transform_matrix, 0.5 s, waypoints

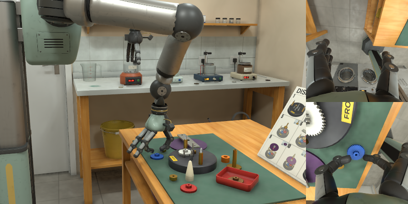R 390 -128 880, -6 -2 -100, -95 -29 6, 26, tips 0 -23 129, 23 102 129, 0 21 130, -23 103 129. L 441 430 1165, 0 0 -100, 0 -100 0, 126, tips 0 76 145, 23 -74 147, 0 -74 147, -23 -74 147. Base. Camera 59 -1200 1320, 28 94 -22, 96 -28 1
right matrix: 0.292 -0.955 -0.056 0.390 -0.956 -0.292 -0.015 -0.128 -0.002 0.058 -0.998 0.880; gripper: 0.026; thumb: 0.000 -0.023 0.129; index: 0.023 0.102 0.129; middle: 0.000 0.021 0.130; ring: -0.023 0.103 0.129
left matrix: 1.000 0.000 -0.002 0.441 0.000 -1.000 -0.002 0.430 -0.002 0.002 -1.000 1.165; gripper: 0.126; thumb: 0.000 0.076 0.145; index: 0.023 -0.074 0.147; middle: 0.000 -0.074 0.147; ring: -0.023 -0.074 0.147
base: 0.000 0.000 0.000

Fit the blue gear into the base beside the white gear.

right matrix: 0.284 -0.958 -0.049 0.391 -0.959 -0.283 -0.019 -0.127 0.005 0.052 -0.999 0.863; gripper: 0.016; thumb: 0.000 -0.018 0.129; index: 0.023 0.102 0.130; middle: 0.000 0.016 0.130
left matrix: 1.000 0.000 -0.001 0.441 0.000 -1.000 -0.001 0.430 -0.001 0.001 -1.000 1.165
